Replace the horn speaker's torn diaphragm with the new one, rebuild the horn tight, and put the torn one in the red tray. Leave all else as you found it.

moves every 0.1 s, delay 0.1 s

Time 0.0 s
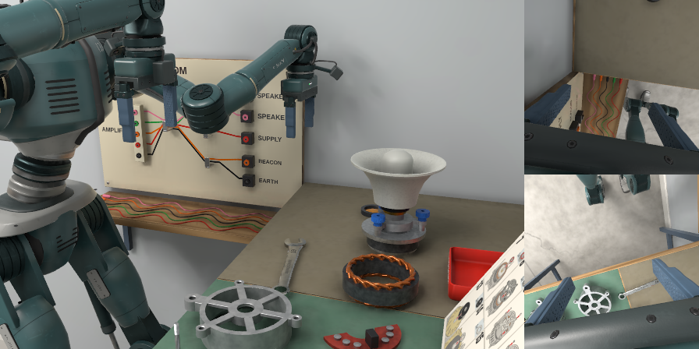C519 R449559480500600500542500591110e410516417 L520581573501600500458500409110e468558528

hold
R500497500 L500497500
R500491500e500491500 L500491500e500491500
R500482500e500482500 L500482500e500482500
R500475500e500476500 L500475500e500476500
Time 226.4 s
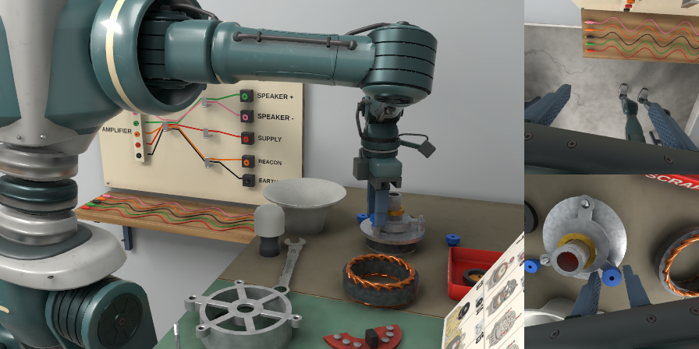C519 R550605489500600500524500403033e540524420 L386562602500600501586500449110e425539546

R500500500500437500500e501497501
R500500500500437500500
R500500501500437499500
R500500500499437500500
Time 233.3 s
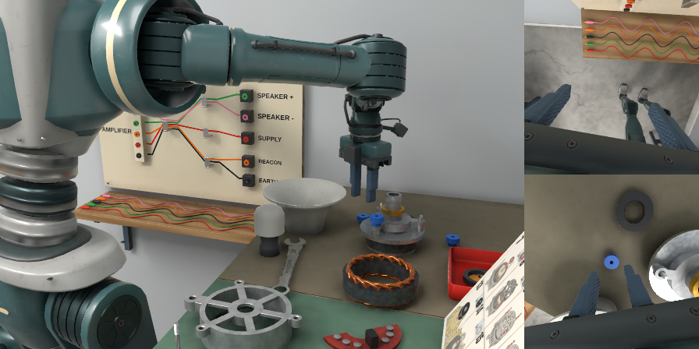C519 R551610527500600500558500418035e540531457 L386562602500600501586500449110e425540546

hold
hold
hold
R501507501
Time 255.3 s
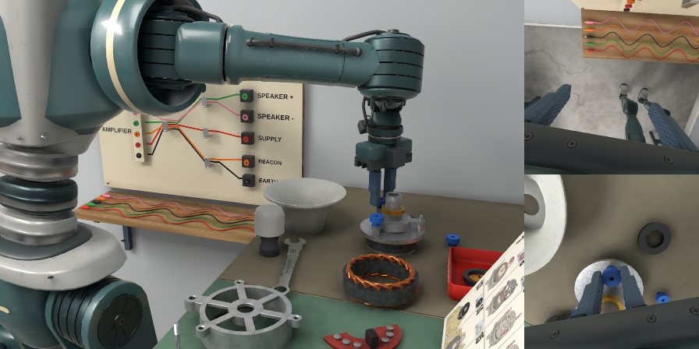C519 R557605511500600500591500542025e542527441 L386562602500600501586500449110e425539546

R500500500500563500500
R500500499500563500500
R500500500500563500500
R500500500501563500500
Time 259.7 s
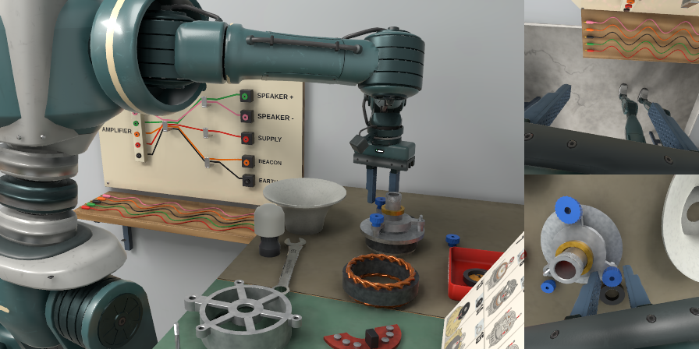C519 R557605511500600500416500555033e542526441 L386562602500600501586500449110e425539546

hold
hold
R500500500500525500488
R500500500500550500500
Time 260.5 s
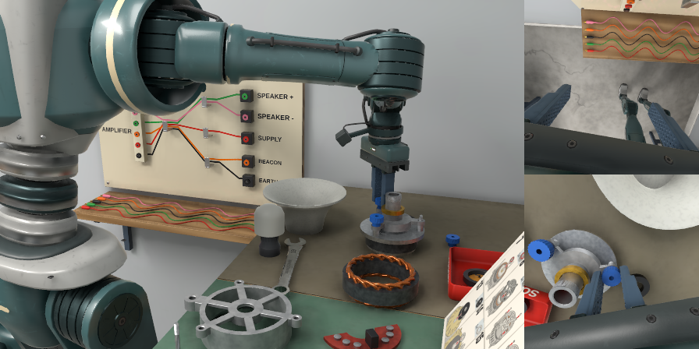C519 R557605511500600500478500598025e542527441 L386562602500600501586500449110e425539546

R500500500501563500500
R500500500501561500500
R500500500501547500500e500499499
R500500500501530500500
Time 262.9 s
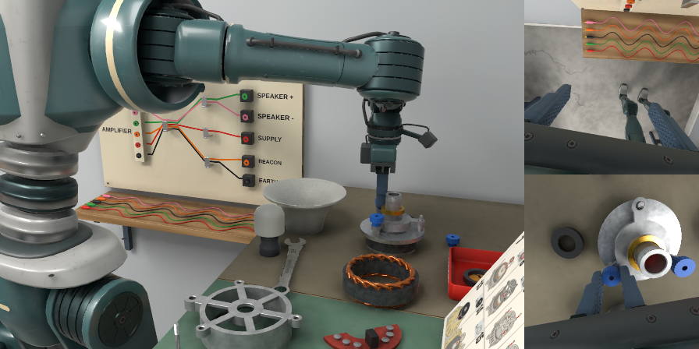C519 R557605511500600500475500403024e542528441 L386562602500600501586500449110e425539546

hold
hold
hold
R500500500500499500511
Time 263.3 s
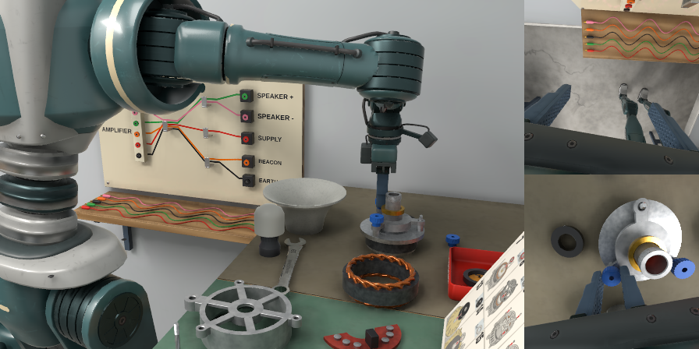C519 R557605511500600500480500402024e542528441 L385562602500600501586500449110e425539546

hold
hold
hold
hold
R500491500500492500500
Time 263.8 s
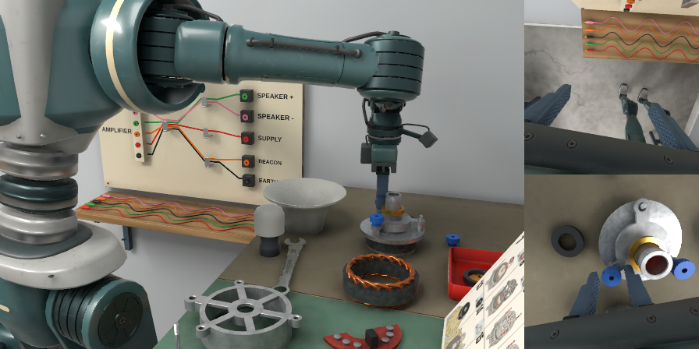C519 R557605511500600500481500402035e542528441 L386562602500600501586500449110e425539546

R500476500500478500500
R501462500500466500500
R501454500500458500500
R512463495499454500500
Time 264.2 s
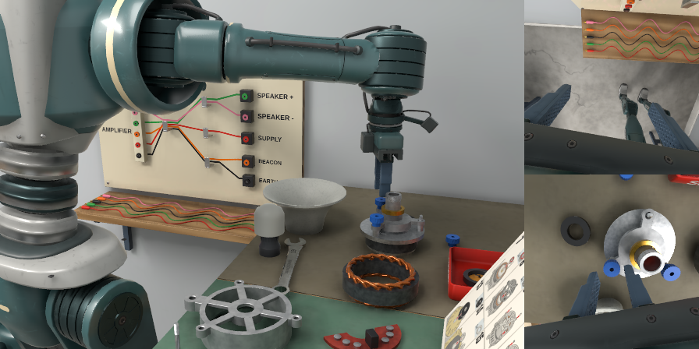C519 R557597511500600500508500400035e542525439 L386562602500600501586500449110e425539546

R527484489499452500500
R538507485499453500500
R541522484500452500500
R540529484500452500500
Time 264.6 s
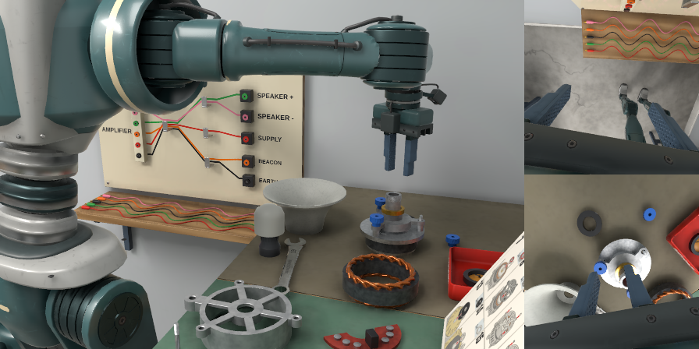C519 R566588507500600500568500426035e542523437 L385562602500600501586500449110e425539546

R540530484500452500500
R538532485500452499500
R534536486500452499500
R526539490500452499500
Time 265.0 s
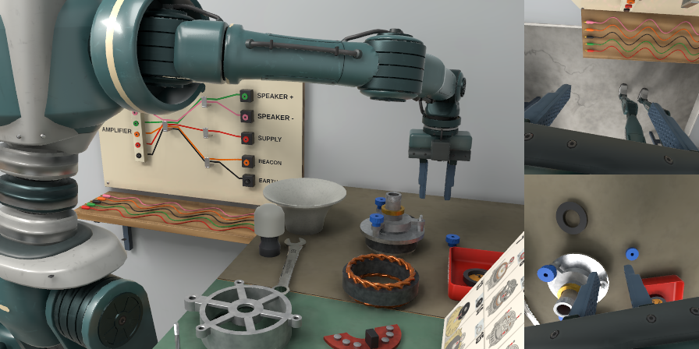C519 R583601501499600500599501485035e542528441 L385562602500600501586500449110e425539546

R515538494500452500500
R506528498500463500500
R502514499500481499500
hold
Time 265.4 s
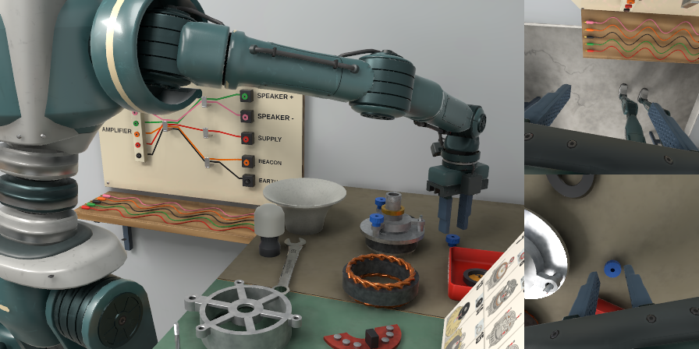C519 R590615498499600500589501546035e541535448 L386562602500600501586500449110e425539546

hold
R500501500
R500507500
R500513500
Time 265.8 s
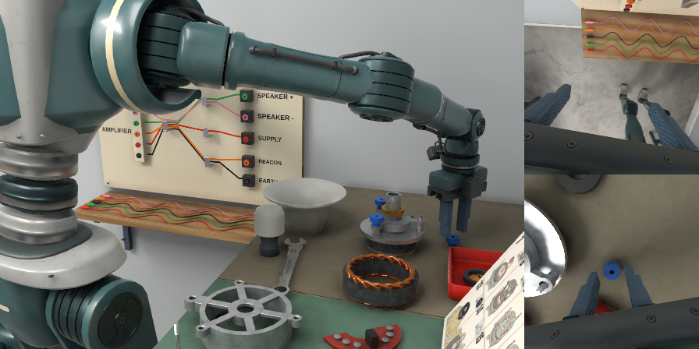C519 R590616498500600500587500550035e541536447 L386562602500600501586500449110e425539546

R500512500
R500506500
R500502500
hold
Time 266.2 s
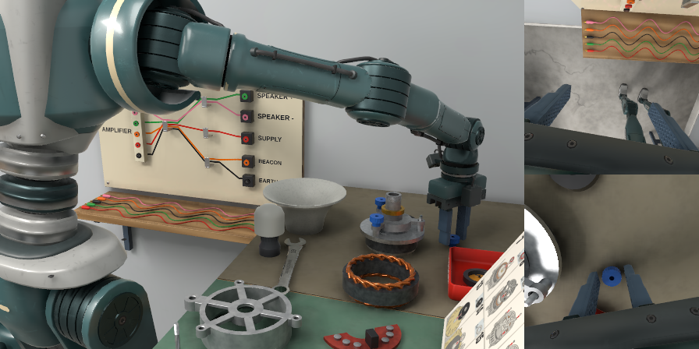C519 R590620498500600500587500549035e540538449 L386562602500600501586500449110e425539546

R500500500500500500485
hold
hold
hold
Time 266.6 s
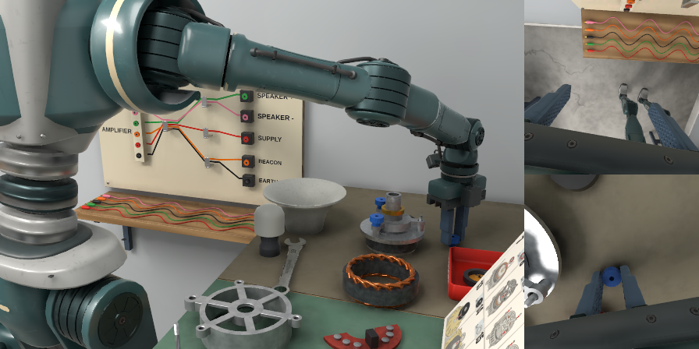C519 R590620498500600500587500549025e540538449 L386562602500600501586500449110e425539546

hold
R500500500500500500493
R500500500500500500504
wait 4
R498489500500487500500e503490496
R495478499499472501500
R490469497499458501500
R484468496500451500500
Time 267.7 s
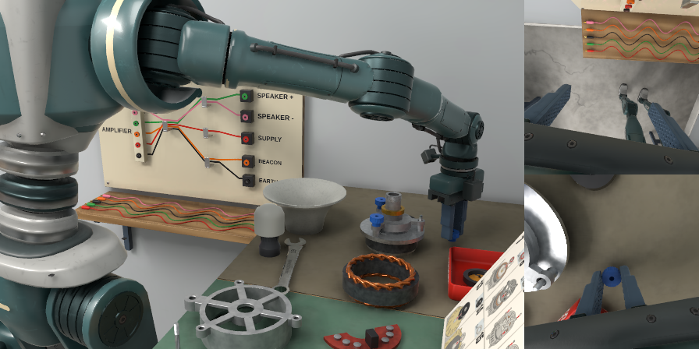C519 R589616498500600500576500565025e541534447 L386562602500600501586500449110e425539546

R480466496500446500500
R477466496500446501500
R476467496499446501500
R477470495500445501500
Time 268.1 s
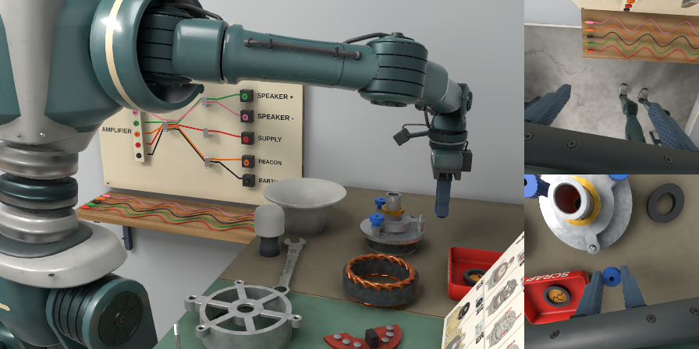C519 R582602496500600500513500599025e542527436 L385562602500600501586500449110e425539546

R480485495500446501500
R484499496500449500500
R491506498499467500500
R497503500499487500500
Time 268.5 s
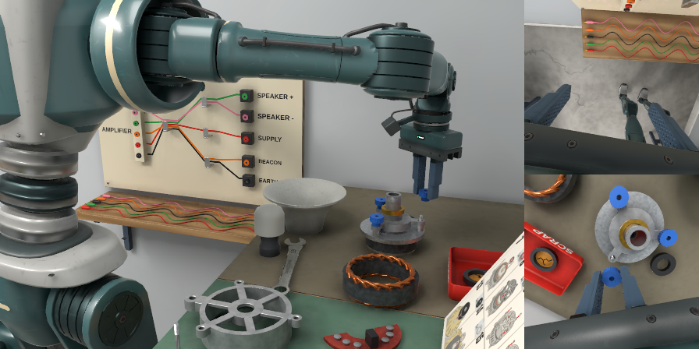C519 R573595494500600500441500581025e541525428 L385562602500600501586500449110e425539546

hold
hold
R500508500
R500516501501500500500
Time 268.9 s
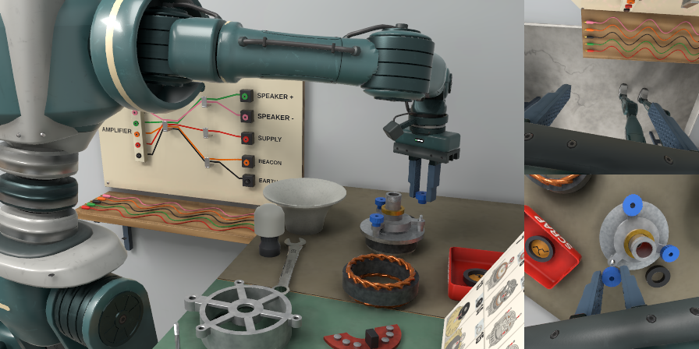C519 R572596494500600499432501573025e541525428 L386562602500600501586500449110e425539546

R500519500
R500516500
R500511500
R500506500500504500500
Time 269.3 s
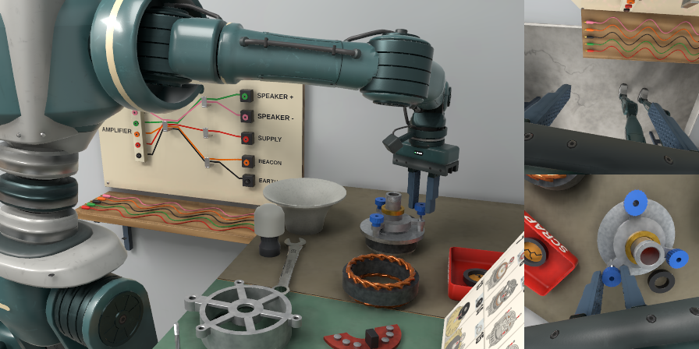C519 R572602494500600500432500573025e541527429 L386562602500600501586500449110e425539546

R500502500500525500500
R500501500500548500500e500497500
R500500500500561500500
R500500500500563500500
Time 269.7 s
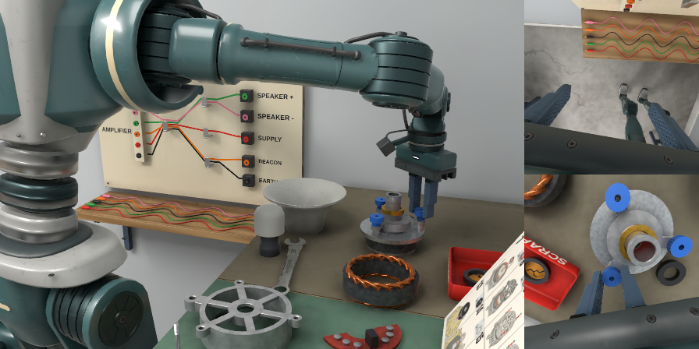C519 R572604494500600500460500592025e541527430 L386562602500600501586500449110e425539546

R500500500500563500500
R500500500501562500500
R500500500501564500500
R500500500500564500500
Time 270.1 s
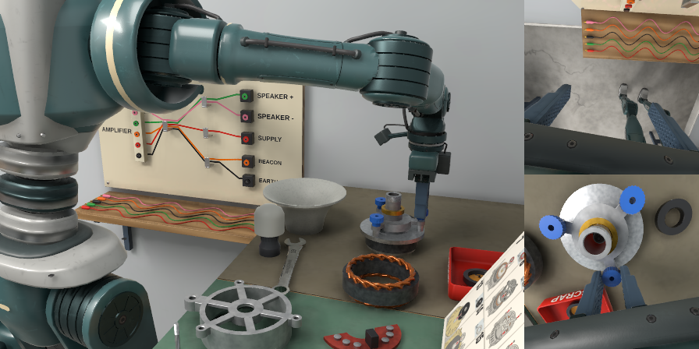C519 R572604494500600500546500589025e541527430 L386562602500600501586500449110e425539546

R500500500500563500500e500497500
R500500499501563500500
R500500499500563500500
R499500499500563500500
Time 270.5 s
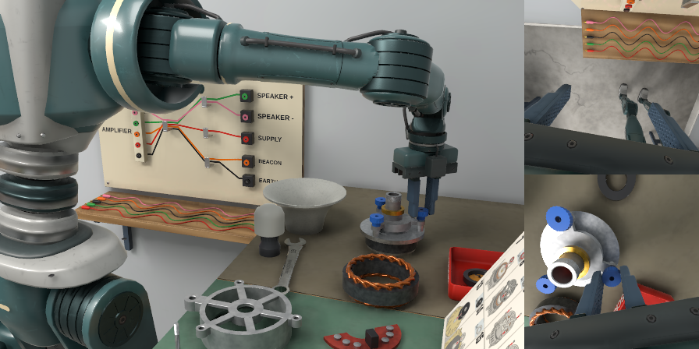C519 R572604494500600500598500518025e541527430 L386562602500600501586500449110e425539546

R499500499500563500500
R499500499500563500500
R499500499500563500500
R499500500500563500500e500497500
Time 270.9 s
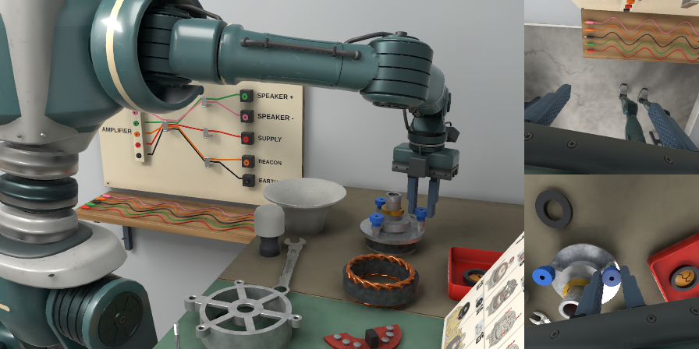C519 R573604494500600500576500435025e541527429 L386562602500600501586500449110e425539546

R499500500500563500500
R499500500500563500500
R499500500500563500500
R499500500501563500500
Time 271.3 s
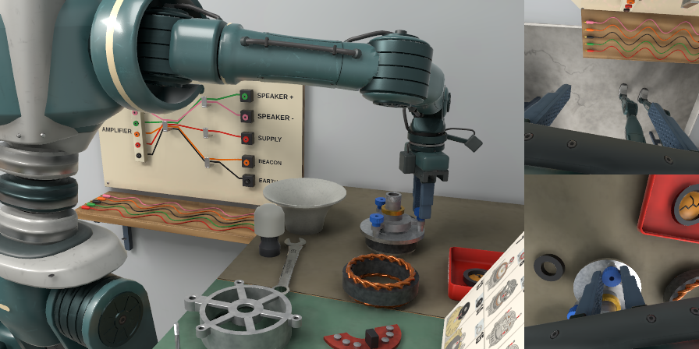C519 R573604494500600500496500400025e541527430 L386562602500600501586500449110e425539546

R499500500501564500500
R499500500501564500500
R499500500501564500500e501497501
R499500500501559500500
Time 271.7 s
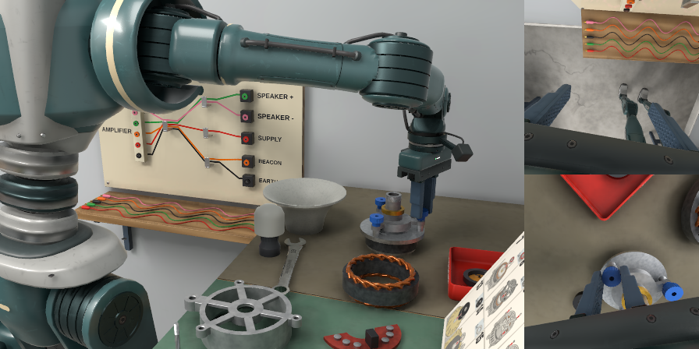C519 R573604494500600500420500441025e541528429 L386562602500600501586500449110e425539546

R499500500500539500500
R499500500500515500500
hold
hold
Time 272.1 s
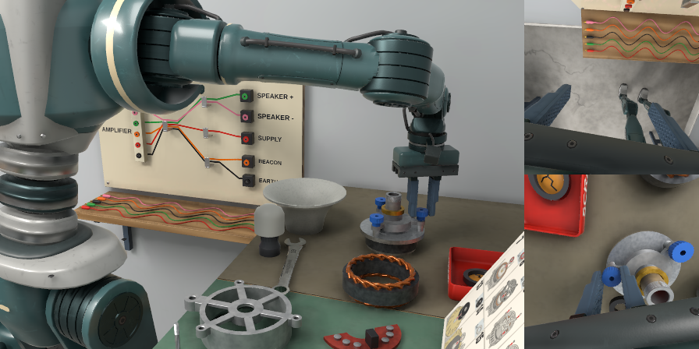C519 R573604494500600500400500493025e541527430 L386562602500600501586500449110e425539546

R499500500500475500510
R499500500500450500508
R500500500500436500500
R501500500500436500500
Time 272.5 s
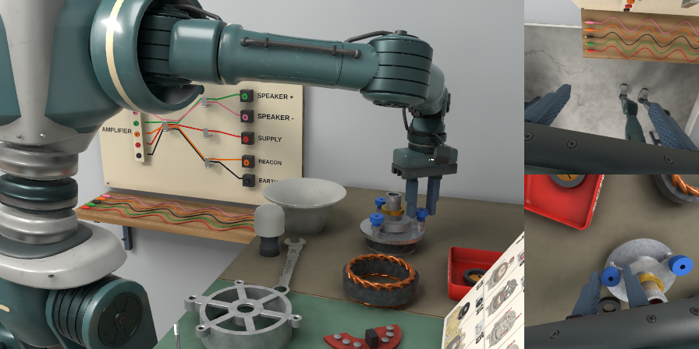C519 R572604494500600500408500461034e541527429 L386562602500600501586500449110e425539546

R500500500500437500500
R500500501500438500500
R500500500500436500500
R500500500500437500500e500497500
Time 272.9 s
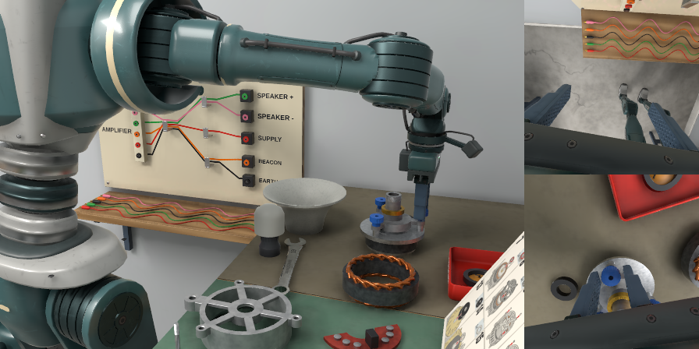C519 R572604494500600500473500404033e541528429 L386562602500600501586500449110e425539546

R500500500500437500500
R500499501500438499500
R500500500500437499500
R500500500500437500500
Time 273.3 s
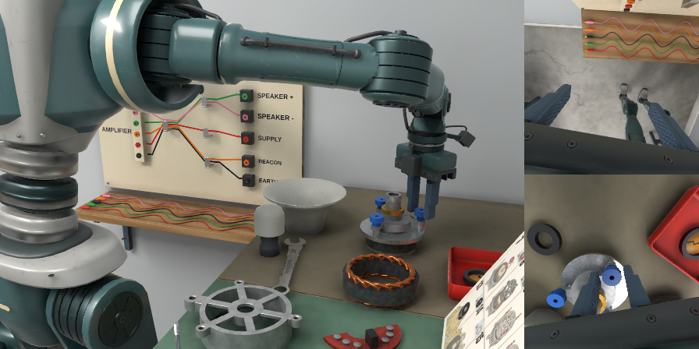C519 R572604494500600500559500419033e541527430 L385562602500600501586500449110e425539546

R500500500500437500500
R500500500500437500500
R500500500500436500500e500498500
R500500500499437500500
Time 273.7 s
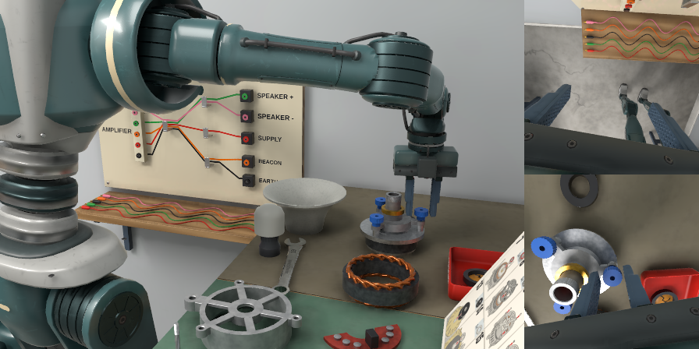C519 R572604494500600500600500495033e541528429 L386562602500600501586500449110e425539546

R500500500500437500500
R500500500500437500500
R500500500500438500500
R500500500500437500500
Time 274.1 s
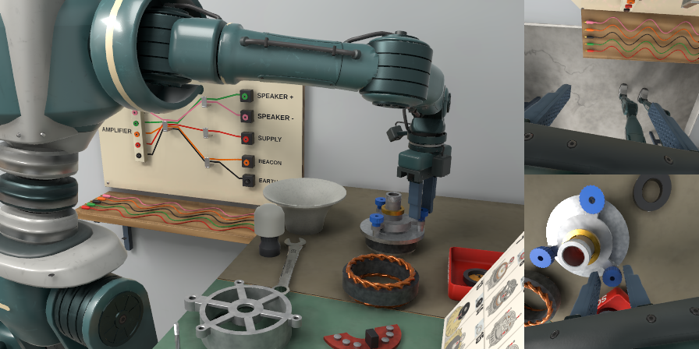C519 R572604494500600500565500576033e541527429 L386562602500600501586500449110e425539546

R500500500500436500500e501498502
R501500500500437500500
R500499500500438500500
R500500500500445500487
